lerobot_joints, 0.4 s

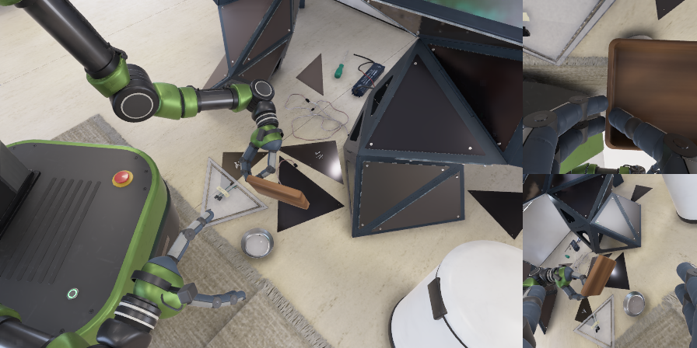R joints 11 -20 118 92 -89 53, 431 -66 345, 60 67 -43, 40 -72 -57, 126, tips 0 -75 146, 12 74 147, -12 74 147. L joints 33 11 62 71 -94 128, 440 244 148, -25 -79 -56, 88 -42 21, 0, tips 0 7 141, 12 -10 144, -12 -9 144. Torso joints 11. Camera 542 -290 906, -9 59 -81, 99 11 -2
{"right_j1.pos": 10.9, "right_j2.pos": -20.3, "right_j3.pos": 118.1, "right_j4.pos": 91.9, "right_j5.pos": -88.8, "right_j6.pos": 53.3, "right_grip.pos": 100, "right_thumb_x.pos": 0.0, "right_thumb_y.pos": -74.9, "right_thumb_z.pos": 145.6, "right_index_x.pos": 11.5, "right_index_y.pos": 73.6, "right_index_z.pos": 146.7, "right_middle_x.pos": -11.5, "right_middle_y.pos": 73.6, "right_middle_z.pos": 146.7, "left_j1.pos": 33.1, "left_j2.pos": 10.6, "left_j3.pos": 62.2, "left_j4.pos": 70.7, "left_j5.pos": -94.0, "left_j6.pos": 127.7, "left_grip.pos": 0, "left_thumb_x.pos": 0.0, "left_thumb_y.pos": 6.8, "left_thumb_z.pos": 141.4, "left_index_x.pos": 11.5, "left_index_y.pos": -9.7, "left_index_z.pos": 144.2, "left_middle_x.pos": -11.5, "left_middle_y.pos": -8.6, "left_middle_z.pos": 144.1, "t1.pos": 11.4}

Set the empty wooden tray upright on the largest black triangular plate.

{"right_j1.pos": 10.9, "right_j2.pos": -20.3, "right_j3.pos": 118.1, "right_j4.pos": 91.9, "right_j5.pos": -88.9, "right_j6.pos": 53.3, "right_grip.pos": 100, "right_thumb_x.pos": 0.0, "right_thumb_y.pos": -74.8, "right_thumb_z.pos": 145.6, "right_index_x.pos": 11.5, "right_index_y.pos": 73.6, "right_index_z.pos": 146.8, "right_middle_x.pos": -11.5, "right_middle_y.pos": 73.6, "right_middle_z.pos": 146.8, "left_j1.pos": 30.5, "left_j2.pos": 14.8, "left_j3.pos": 61.6, "left_j4.pos": 61.3, "left_j5.pos": -90.9, "left_j6.pos": 100.2, "left_grip.pos": 0, "left_thumb_x.pos": 0.0, "left_thumb_y.pos": -14.0, "left_thumb_z.pos": 129.6, "left_index_x.pos": 11.5, "left_index_y.pos": 12.2, "left_index_z.pos": 132.1, "left_middle_x.pos": -11.5, "left_middle_y.pos": 11.8, "left_middle_z.pos": 133.1, "t1.pos": 11.5}
